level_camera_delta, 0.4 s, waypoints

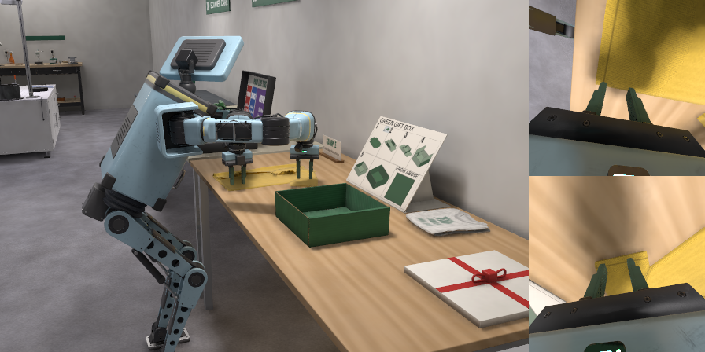R 155 557 1964, 0 100 0, -99 0 14, 36. L -112 569 1932, 0 100 0, 93 0 38, 36. Base. Camera 1404, 0 27 96, 100 1 0

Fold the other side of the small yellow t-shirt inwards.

R500502500501500500500 L500501500500500500500 B500500500
